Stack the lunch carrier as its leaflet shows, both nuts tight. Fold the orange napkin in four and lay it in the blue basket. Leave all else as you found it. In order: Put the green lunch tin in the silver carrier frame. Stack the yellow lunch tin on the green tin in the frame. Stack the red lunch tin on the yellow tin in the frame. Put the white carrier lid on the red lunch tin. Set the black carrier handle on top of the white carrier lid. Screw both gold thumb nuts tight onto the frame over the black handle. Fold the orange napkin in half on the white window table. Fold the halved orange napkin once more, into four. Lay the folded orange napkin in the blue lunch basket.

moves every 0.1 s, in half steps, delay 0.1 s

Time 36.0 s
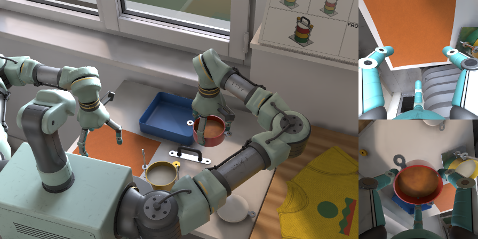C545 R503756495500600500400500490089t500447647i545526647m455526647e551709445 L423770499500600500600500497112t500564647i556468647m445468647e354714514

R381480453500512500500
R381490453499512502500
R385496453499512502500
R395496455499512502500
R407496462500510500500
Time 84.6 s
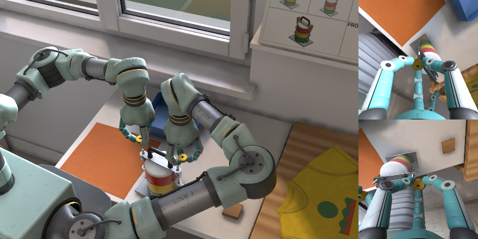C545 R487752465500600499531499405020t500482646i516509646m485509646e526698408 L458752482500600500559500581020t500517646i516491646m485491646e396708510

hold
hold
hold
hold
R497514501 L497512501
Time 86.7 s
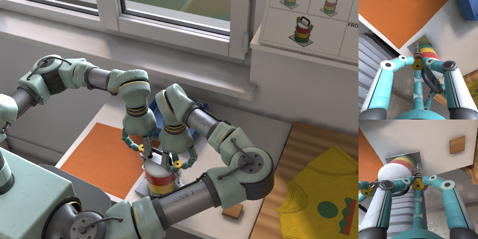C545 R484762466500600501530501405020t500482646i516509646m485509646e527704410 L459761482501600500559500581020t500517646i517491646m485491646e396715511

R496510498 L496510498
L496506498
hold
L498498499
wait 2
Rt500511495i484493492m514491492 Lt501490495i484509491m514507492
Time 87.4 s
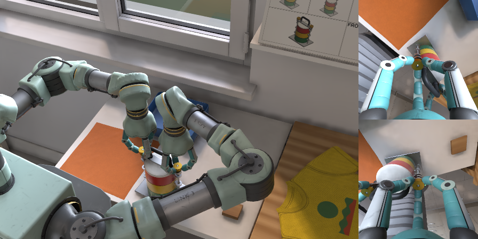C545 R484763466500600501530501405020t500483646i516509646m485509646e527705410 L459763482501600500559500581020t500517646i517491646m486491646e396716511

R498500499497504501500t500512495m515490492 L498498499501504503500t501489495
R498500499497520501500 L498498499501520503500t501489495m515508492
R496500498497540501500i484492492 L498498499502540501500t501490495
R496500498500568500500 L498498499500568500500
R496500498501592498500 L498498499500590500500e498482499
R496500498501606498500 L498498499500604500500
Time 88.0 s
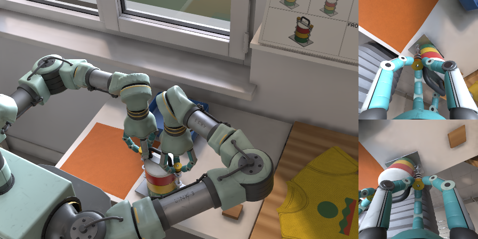C545 R484763466499600500502500400019t500483646i516509646m485509646e527707410 L459763482499600500580500559019t500517646i516490646m485492646e396712511

R496500498498604499500 L497498501499602497500
R496500498498572499500 L497498501498572499500
R496500498500536500500 L497498501500536500500t501490496i484512491m515506492
hold
hold
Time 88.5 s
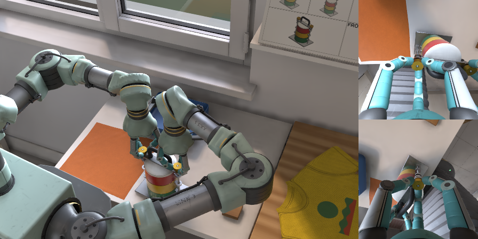C545 R484763466500600499448500415019t500482646i516509646m485508646e527710411 L459763482500600500600501507019t500516645i516490646m485492646e395709511

hold
R498498499
hold
hold
Li485512491m517505492
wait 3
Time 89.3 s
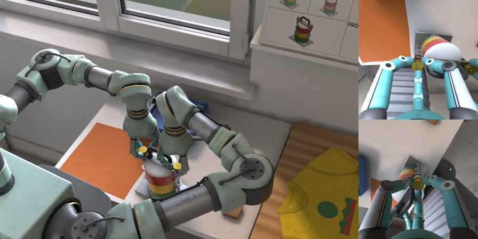C545 R485763466500600500447500415019t500482646i515509646m485508646e527710411 L459763482500600500600500506019t500517646i516490646m485492646e395709511

hold
R496498498500488500500t500509496i489495495m511493494 L497498501500486500500t501493497i490508494m512504494
R496500500500470500500t500503499i497498499m503498499 L497498501500468500500t500498499i497503499m504501499
R496500500500434500500t500499500i501500500m499501500 L497498501500432500500t500501500i501499500m499500500
R496500500500400500500t500498500i502501500m499502500 L497498501501398498500t500502500i501498500m498500500
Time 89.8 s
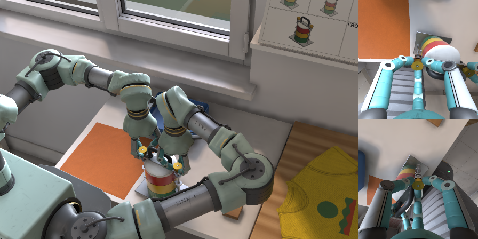C545 R485763466500600500463500407022t500481646i516510646m483509647e527709411 L459763482499600500597501525022t500518646i517490646m484490646e396710511

R496500500500378500500t500497500i503501500m498502500 L496500500501376498500t500503500i501498500m498500500
R496498498500378500500i502501500 L496500498500378500500t500502500e507536499
R496496498500414500500 L497498496500416500500
L499498497500458500500i499501500m500501499
R496498498500488500500 Lt500501500m499500500
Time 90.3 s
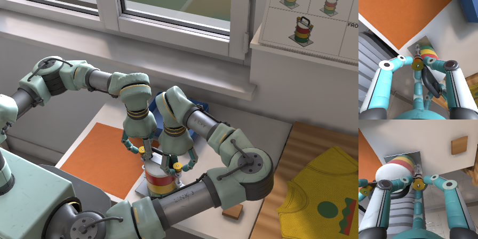C545 R484763466500600499536500407027t500479647i519511647m481510647e527705410 L459763482500600500555500584026t500520646i518488646m482489647e396715511

Lm498501500
Lm498501500
Rt500504500i497498500m504498500 L498498499500502500500t500497500i501500500m502503500
R498498499500502500500t500505500i496497500 Lt500496500
R498498499500506500500t500505500m505498500 L496498498500506500500m503503500
R498498499500522500500t500499500i501500500m502499500 L496498498500522500500t500501500m503503500
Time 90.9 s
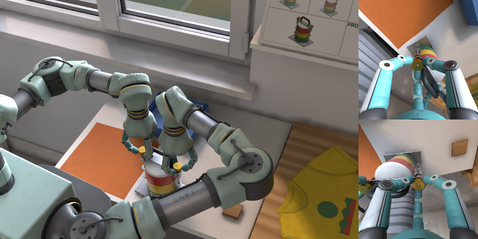C545 R484763466500600500537500407023t500481647i518510647m484509647e527705410 L459763482500600500553500585024t500519646i519489647m484489646e396716511

R496498498500544500500t500505498i493496497m507496497 L496498498500544500500m503503500
R496498498498574499500t500510495i487493493m512493493 L498498499500574500500t500497499i496502499m503502499
R498498499499598497500m511492493 L497498501500598500500t500492497i491505496m508504495
R497496501499614497500 L497496501500612500500t500489496i487508494m512506493
R498496499501612498500i489495495 L496496500500610500500t500490496i486509493m515507492e496480500
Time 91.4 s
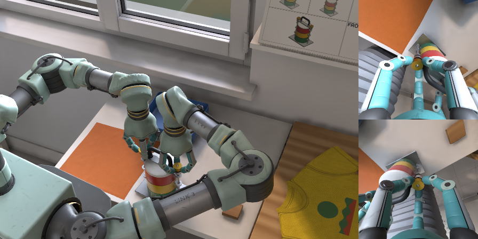C545 R484764466500600499497499400020t500482646i516509646m486509646e527707411 L459763482500600500583500556021t500517646i518489646m485493646e396712511

R498496499500578500500 L496496500500576500500t500489495i486510492m516507491
L497496501501538498500m517506491
R496496498500510500500t500510496i489494495m511491494
Rt500511495i487492494m512490493 Li487511492
Rt500510496i489493495m510491494
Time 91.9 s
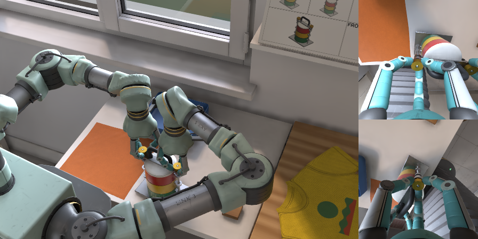C545 R484764466500600499447499415020t500482646i516509646m486509646e527710411 L459763482500600500600500506019t500516646i516489646m485494646e395709511

R498496499500498500500t500507497i492496496m507494496 L496496503500496500500t500492497i490508495m513504494
R498496499500488500500t500503499i497499499m503498499 L496496503500486500500t500497499i496503498m504502498
R498496499500470500500t500499500i501501500m500501500 L496496503500468500500t500501500i501500500m499500500
R498496499500434500500t500498500i502501500m499501500 L497496501500432500500t500502500i502499500m498499500
R496498500500400500500t500497500i503501500m498502500 L497496501500398500500t500503500i502498500m498499500
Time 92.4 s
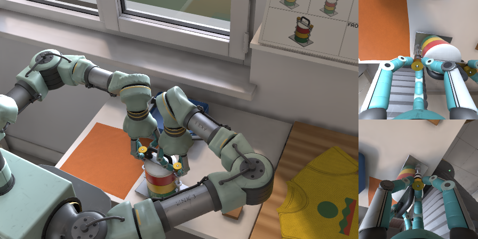C545 R484763466499600500457499410023t500480647i517511647m484509647e527709411 L459763482500600500598500518022t500517646i517488646m483492646e395710511

R496498500500378500500 L498498499500376500500
R496498498500378500500 L496498498500378500500i501499500
R498496499500414500500m498501500 L496498498500416500500i499501500
L496498498500458500500i498501500
R496498498500488500500
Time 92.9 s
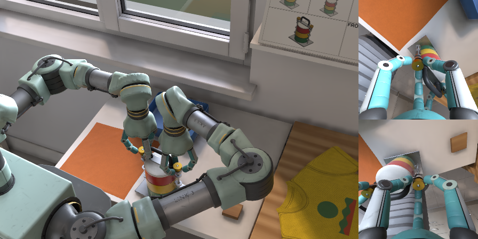C545 R484763466500600499535499406028t500478647i519511647m482511647e526705410 L459763482500600500555500584026t500520646i518487646m482490646e396715511

hold
Lm499503500
Rt500505500i496497500m504497500 Lt500497500i498503500m503502500
R498498499500502500500t500506500i495497500 L498498499501502498500t500496500
R498498499500506500500t500506500m505497500 L498498499501506498500t500498500i497504500m504502500e503508499
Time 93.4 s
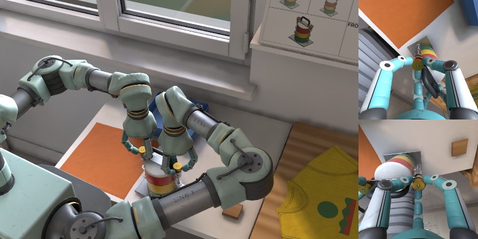C545 R484763466500600499537499407023t500481647i518510647m483510647e526705410 L459763482500600500553500585023t500518647i517489647m484490647e396715511

R498498499500522500500t500501499i500500499m505497499 L498498499500522500500i498503499m502502499
R496498498500544500500t500505498i494496497m504497498 L498498499500544500500t500494497i492506496m508506496
R498498499501574498500t500509496i488493494m509494495 L498498499500574500500t500489494i487509492m513508492
R498498499501598498500t500511495i485492493m511492493 L497498501500598500500t500491496i489508494m511505494
R498496499501612498500t500511495i486493494 L497496501500612500500
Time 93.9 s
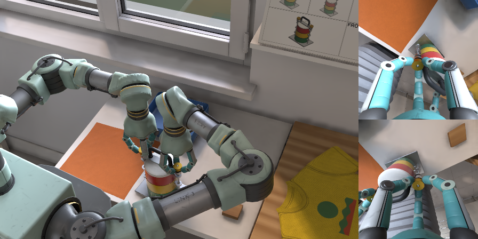C545 R484764466500600500497500400020t500482647i516509647m486509647e527707410 L459763482499600500583501556020t500517646i515489646m485492646e396712511

R498496499500612500500 L497496501501610498500i489509494m512504495e496478500
R498496499500578500500i488493494 L497496501501578498500t500491496i488510493m514505493
Lt500490495i486511492m516506492
Lt500489495i486512491
hold
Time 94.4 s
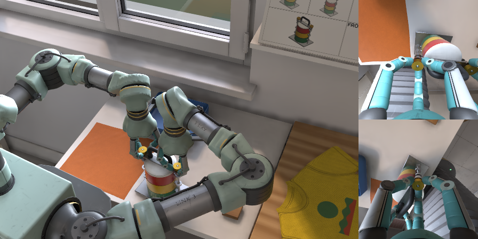C545 R484764466500600500447500415020t500482647i516509647m485509646e527710411 L459763482500600500600500507019t500516646i515489646m485492646e395709511

R496496498500500500500
hold
Rm510492494
R496496498500498500500t500508497i491495496m508494496 Lt500492496i489509494m513505494
R496496498500488500500t500503499i497498499m503498499 L497496501500486500500t500497499i496503498m504502498
R498496499500470500500t500499500i501500500m499501500 L497496501500468500500t500501500i501500500m499500500
R498498499500434500500t500498500i502501500m498501500 L497496501500432500500t500502500i502499500m498499500
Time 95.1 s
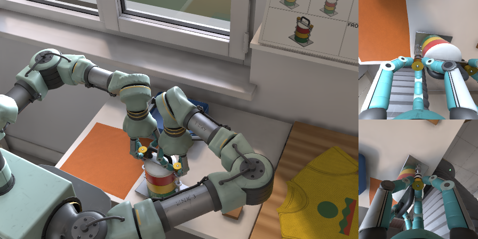C545 R484763466500600500454500411022t500481647i517510647m484509647e527709411 L459763482500600500599500514021t500517646i516488646m484491646e395709511

R497498501500400500500t500497500i503501500m498502500 L497498501500398500500t500503500i502499500m498499500
R496498500500378500500i503502500m498502500 L498498499500376500500
R496496498500378500500t500498500 L496498498500378500500e507536499
R496496498500414500500 L496496498500416500500
Rt500500499i500500499 L496498498500458500500
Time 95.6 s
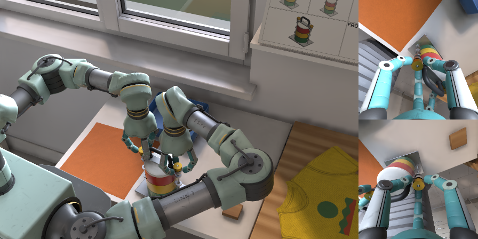C545 R484763466500600499533500406029t500477647i520512647m482511647e527705410 L459763482500600500557500582026t500520646i518487646m482490646e396715511

hold
R498498499m499500500
L498498499m499501500
hold
Lm498501500
L498498499
L500498500
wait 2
L498498499m497502500
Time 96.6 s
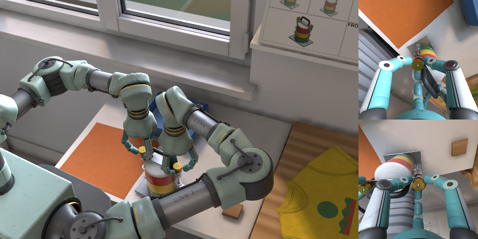C545 R484764466500600499537499407029t500478646i519511646m481511647e526705410 L459763482500600500553500585026t500520646i518487646m482489646e396715511

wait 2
Rt500505500i496498500m505497500 L498498499500502500500t500496500i497504500m501502501
R496498498500504500500 L498498499500506500500m502502501
R496498498500522500500t500505500i496498500m505497499 L498498499501522498500i499502500
R496498498500544500500t500499500i501500500m505497500 L498498499501542498500t500501500i501501499m503503500
R498498499500574500500t500505498i494496497m506496497 L498498499500574500500t500502500m504503500
R498498499501598498500t500509496i488494494m510493494 L496498498500598500500t500498500i497503499m502502499
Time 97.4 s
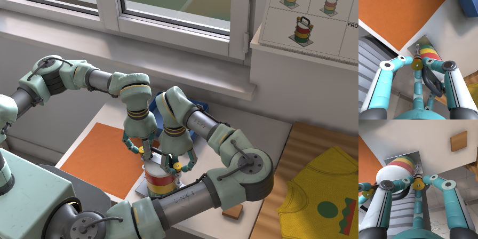C545 R484764466499600499513499401022t500480647i518510647m486510647e527706410 L459763482500600500572500569024t500519646i519488647m484491647e396713511

R497496501501612498500t500511495i488493494m510492493 L496498498500614500500t500493497i490507496m508504496
R497496501499610497500i490494495 L497498501500610500500t500488495i484510493m513506492e496482500
R497496501498578499500t500511495i489493494m511491493 L497498501500576500500t500488494i482512491m517508491
R498496499t500510496i491494496m509492495 L497496501500538500500i484512491
Lm517507491
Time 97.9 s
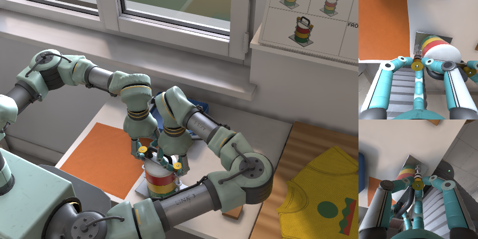C545 R484764466500600499448499415019t500482646i516509646m486509646e527710411 L459764482499600500600501507020t500516646i516488646m484493646e396709511

Rm509491495
Ri490493495m510490494
Rt500508496i492495496m508492495 L499496502501496498500t500492496i489509494m513505493
R498496499500488500500t500503499i497498499m503498499 L499496502501486498500t500497499i496503498m505502498
R498496499500470500500t500499500i501500500m500501500 L497496501501468498500t500501500i501500500m499500500
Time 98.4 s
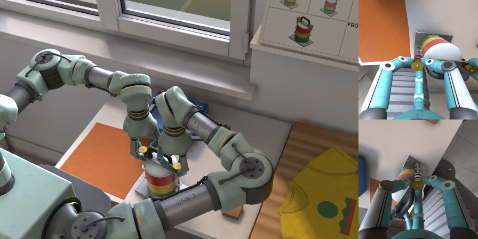C545 R484764466500600499449499414020t500481647i515509646m486509647e527710411 L459763482500600500600500508021t500516646i516488646m483493646e396709511

R498496499502434501500t500498500i502501500m498502500 L497498501500432500500t500502500i502499500m498499500
R498498499502400501500t500497500i503501500m498502500 L497498501500398500500t500503500i502499500m498499500
R497498501500378500500 L498498499500376500500
R496498498500378500500 L496498498500378500500t500502500i500499500
R496496498500414500500 L496496498500414500500t500502500i500501500m499499500
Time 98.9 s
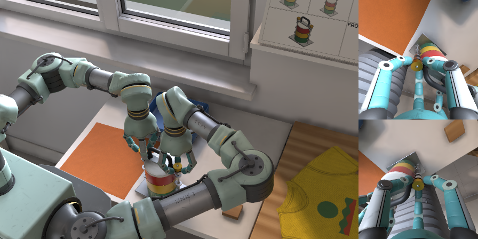C545 R484764466500600499520499402027t500478647i518511646m483511647e527706411 L459763482500600500568500574027t500519646i519487647m481491647e396713511

R496496498m499501500 Lm499499500
R498498499500488500500m498501500
hold
Lm498502500
Rt500505499i497497500m505496499 Lt500497501i497503500m502503500
R496498498500502500500t500506500i496497500 Li496504500m503503500
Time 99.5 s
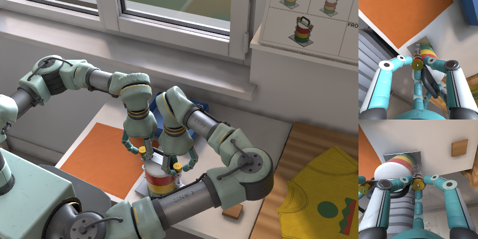C545 R484764466500600499538500407028t500478647i518511647m481512647e526705410 L459763482500600500553500585027t500521646i519488647m482489646e396714511

R496498498500506500500 L498498499500504500500t500496500
R496498498500522500500t500501500i498499500m501499500 L498500499500522500500t500495500i501501499m504503500
R496498498500544500500t500505497i492496496m507495496 L498500499501544498500t500499500i501500499m501502500e500498500
R496498498500574500500t500510495i486492492m513492493 L498498499501574498500t500495498i492506496m505504497
R498498499501598498500t500511494i485492491m513491492 L498498499500598500500t500491495i485510493m511506494
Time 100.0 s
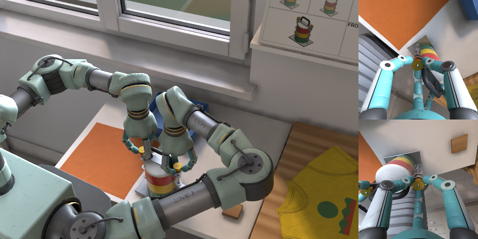C545 R484764466499600500526500403022t500481647i517510647m485510647e527705410 L459763482500600500563500577023t500517647i519488647m484490647e396714511

R497496501499612497500t500509496i488494494m510493495 L498496499500614500500m512505494
R498496499498612499500 L498496499500612500500i486511493m513505494
R498496499500578500500i489494495 L498496499501578498500t500490495i485512492m514506492
R498496499500538500500 Lt500489495i483513491m516507492e500500500
Lt500489494i483513490m517507491
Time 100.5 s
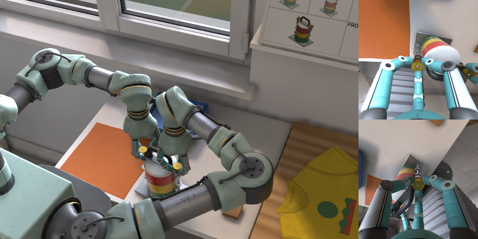C545 R484764466499600499451499413020t500482646i516509646m486510646e527710411 L459764482499600500599501511020t500516646i516489647m484491646e396708511

hold
Rm509492494
hold
hold
R496496498500488500500t500504498i494497497m505496497 L498496499500486500500t500494498i492507496m509503496
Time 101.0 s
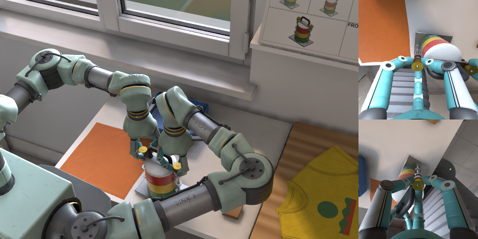C545 R484764466500600499447499415020t500482646i516509646m486509646e527710411 L459764482500600500600500507020t500516646i516489647m484491646e395709511

R496496498500470500500t500501500i500499500m500500501 L498496499500468500500t500500501i499500500m501500500
R498496499500434500500t500499500i501501500m499501500 L498496499500432500500t500501500i501499500m499499500
R498496499500400500500t500498500i503501500m498502500 L497498501500400500500t500503500i502499500m497499500
R496498500502376501500t500498500 L498498499498378499500t500503499i502499499
R496498498502378501500 L496498498500378500500e507536499
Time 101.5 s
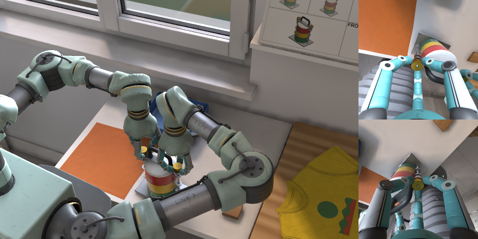C545 R484764466500600499490499400025t500479647i518511647m483510647e527707410 L459763482500600500586500550025t500518646i519488647m482489646e396712511

R496498498500414500500 L496496498500414500500t500502500
Rm498501500 L496498498500458500500t500501500
Rt500499500 Li499500500
Lm499501500
hold
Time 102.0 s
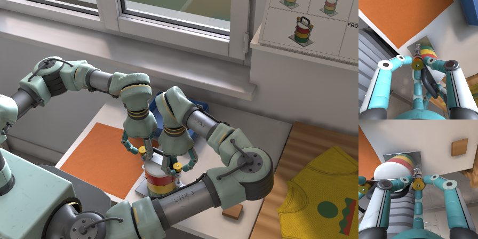C545 R484764466500600499537499407028t500478647i519511647m481512646e526705410 L459763482500600500553500585027t500520646i519487646m482488646e396716511

Rt500504500i496498500m503497500 Lt500497500i498503500m502503500
Rt500505500 Li497503500m503503500
R498496499500504500500t500505500i496498500m504497500 L498498499500504500500t500497500i497503500
R498496499500522500500t500501500i500500499m504498500 L498498499500522500500t500501501i501500500m503504500
R496498498500544500500t500503499i496498498m502499499 L498498499501544498500m503504500
R496498498501574498500t500508496i490494495m508495495 L498498499501574498500t500498499i496504498m503502498
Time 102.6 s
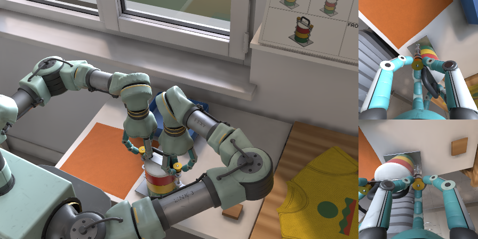C545 R484763466500600499530499405023t500481647i518510647m484510647e527705410 L459763482500600500560501580023t500519647i518488647m485490647e396715511

R498498499501598498500t500511495i487492494m511492494 L497498501500598500500t500492497i489508495m508505495
R498498499500614500500i488493494m510492494 L497498501500614500500
R498496499500612500500 L496498500500610500500t500495498i491506496m508503496
R498496499500578500500i489494495m509492495 L496496498501576498500t500495497i491508495m511503495
L498496499501538498500t500494497i490509494m513503494
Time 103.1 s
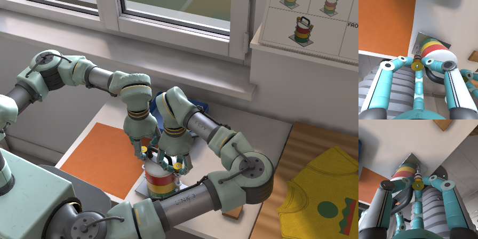C545 R484764466499600500455499411020t500482647i515509646m485509646e527710411 L459764482500600500599500516020t500517646i516488646m484493646e395708511

Ri490493495 Lt500492496i488510493m515504493
L497496501500502500500t500493497i489509494m514503494
Lt500492496i488510493m515504492
Lt500491496i486511492m517505492
Rt500508497i493495497m507494496 L497496501500496500500t500492497i489509494m514504494
R496496498500488500500t500503499i498498499m503498499 L497496501500486500500t500497499i496503498m505501498
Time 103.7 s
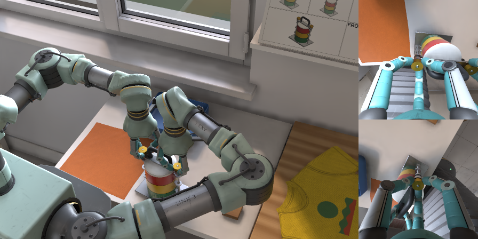C545 R484764466499600500447499415020t500482647i515509646m485509646e527710411 L459764482500600500600500506019t500516645i516489646m484494646e395708511

R496496498500470500500t500499500i501500500m499500500 L497496501500468500500t500501500i501500500m499500500e504516500
R498498499500434500500t500498500i502501500m498501500 L498496499500432500500t500502500i502499500m498499500
R498498499500400500500t500497500i503501500m497502500 L498498499500398500500t500502500i502499500m498499500
R497498501500378500500 L496498498500378500500
R496496500500378500500 L496498498500378500500
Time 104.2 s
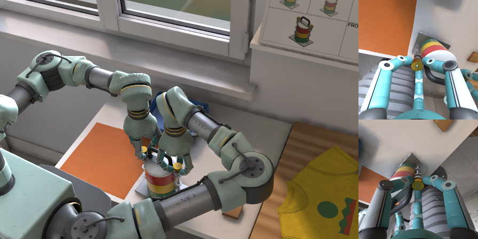C545 R484764466499600499490499400026t500479647i518511647m482510646e527707410 L459763482500600500586500551025t500519646i519487647m482492646e396712511

R496496498500414500500 L496496498500416500500t500501500m499499500
R496496498t500500499 L498498499502458501500t500502500i499501500
R496498498500488500500 L498498499
R498498499
Lm497502500
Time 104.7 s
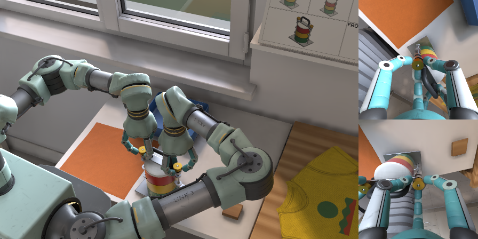C545 R484764466500600499538499407028t500478646i519511647m481511647e526705410 L459763482499600500553500585026t500521646i518488647m483489646e396714511

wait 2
Lm497502501
Rt500504500i496497500m504498500 Lt500496501i497504500m502502501
R496498498500502500500 L498498499501502498500
R496498498500514500500t500504500i496497500m504498500 L498498499501512498500t500496501i501501500m503502501
R496498498500532500500t500499500i500500499m505497500 L498500499500532500500t500501499m504503500e500502500
R497498501501558498500t500502499i495497498m504498498 L498500499500558500500m504503500
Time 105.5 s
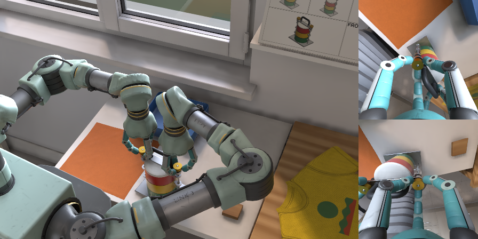C545 R484764466499600499533499406023t500481647i517510647m484509647e527705410 L459763482500600501557500582023t500519648i519489647m484490647e396714511

R497498501501586498500t500507497i489494495m508494495 L498498499500588500500t500497499i497502499m501501499
R497498501501606498500t500511495i486493493m511492493 L497496501500608500500t500492498i492505497m506504497
R497496501500616500500t500512495i486493493m512490492 L496498500500616500500t500487496i486509494m512506493
R497496501500598500500t500512495i485492492m514489492 L497498501498596499500t500488495i485510492m515507492
R498496499500558500500t500509497i489494495m509491495 L497498501498556499500t500488494i484511491m517508490
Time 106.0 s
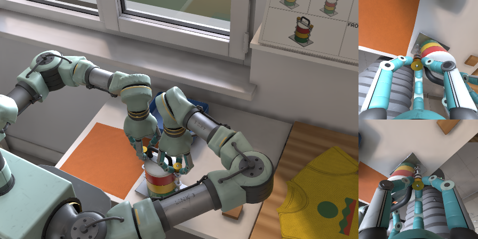C545 R484764466500600500462499408019t500482646i515509646m486510646e527709411 L459764482500600500597500523019t500515646i517488647m485493646e396709511

Ri490493495 Li484512491m518508490
Rm509491494 Lm518507490
Rt500509496m510491494 L497496501
hold
R497496501500494500500t500505498i495497498m505495497 L497496501500492500500t500494497i492506496m509503496
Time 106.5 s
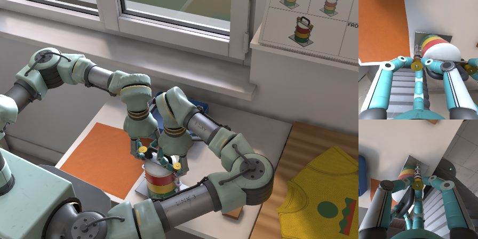C545 R484764466499600500447500415019t500481647i515509646m485509646e527710411 L459764482500600500600500506019t500515646i516488646m485493646e395708511

R497498501500482500500t500500501i499500500m500500501 L497496501500480500500t500499500i499500500m500501500
R498498499500452500500t500498500i501501500m499501500 L497496501500452500500t500501500i501499500m499499500e504520500
R496498498500414500500t500497500i502501500m498501500 L497498501500414500500t500503500i502499500m498499500
R496498498500386500500t500497499i503500499m498501499 L496498500500386500500t500504499i503498499m497499499
R496496500500374500500 L496498498502372501500
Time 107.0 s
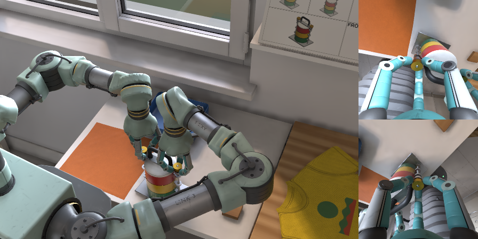C545 R484764466499600499491499400025t500478647i517511647m483510647e527707410 L459764482500600500586500551025t500518646i519487647m482492647e396712511

R496496498500394500500i502500500m498501500 L496498498502394501500
R498496499500438500500m498501500 L497498496500438500500t500501500i499501500m499499500
R498498499500476500500 L498498499501476498500
hold
Lm498502501
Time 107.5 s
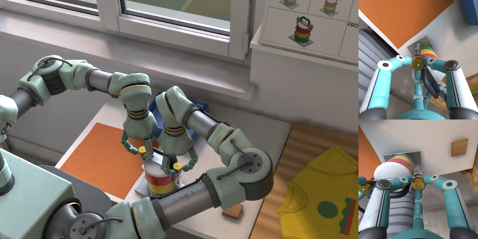C545 R484764466500600499538499407029t500477646i519511647m481511646e526705410 L459763482500600500553500585027t500520646i519487646m482489646e396715511

L498498499500500500500m497502501
Rt500504500i496497500m504497500 Lt500497501i497504501m502502501
R496498498500502500500 L498498499500502500500m503502500
R496498498500512500500t500504500i495497500m504497500 L498498499500512500500t500497501i497504500m503503500
R496498498500532500500t500505500i500500499m504497500 L497500501500532500500t500501500i500501499m504503500
R496498498500558500500t500502500i495498498m503498499 L497500501500558500500m503503500e500496500
R498498499501588498500t500506497i489494494m508495495 L498498499500588500500t500496499i495504498m503502499
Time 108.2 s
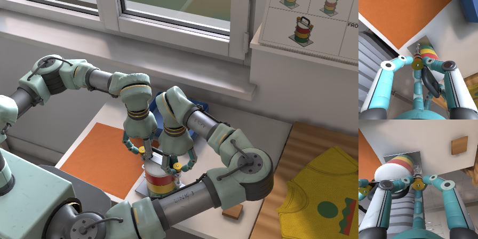C545 R484764466499600499526500403022t500481647i518510647m485510647e527706410 L459763482500600500563500578023t500519647i518489647m485491647e396713511

R498498499501608498500t500509495i486492493m511492493 L498498499500608500500t500491497i488508495m509505495
R498498499501616498500i487493494m510493494 L498498499501616498500t500486494i482512491m515508491
R498496499500596500500 L497496501501596498500t500487494i482513490m517509490
R498496499500558500500i489493495m509493495 L498496499500556500500
L498496499500522500500
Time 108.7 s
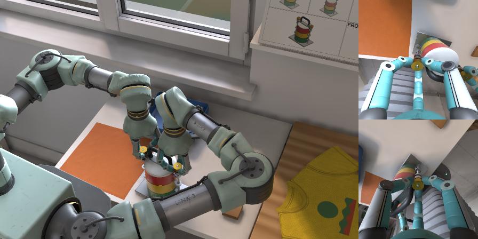C545 R484764466500600500456500410020t500481646i515509646m486509646e527709411 L459764482500600500599500516020t500516646i515488647m485492646e395709511

L498496499
hold
hold
R498496499500486500500t500504498i495497497m505496497 L498496499500486500500t500494497i492507496m509504496
R498496499500468500500t500501500i499500500m501500500 L498496499500468500500t500501500i499500500m501500500
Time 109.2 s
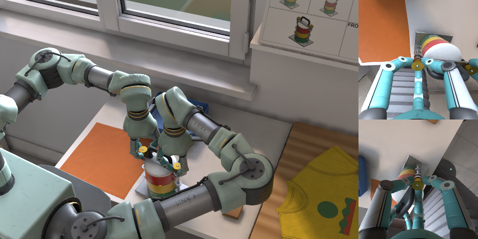C545 R484764466500600500447500415020t500481646i515509646m486509646e527710411 L459764482500600500600500507020t500516646i515488647m485492646e395708511

R498496499500432500500t500499500i501501500m499501500 L498498499500432500500t500502500i501499500m499499500
R498498499500400500500t500497500i503501500m498502500 L498498499501400498500t500503500i502498500m498499500e504530502
R497498501500378500500 L498498499501378498500t500503500i502498499m497500499
R496498500500378500500 L496498498500378500500
R496496498500414500500 L496498498500414500500
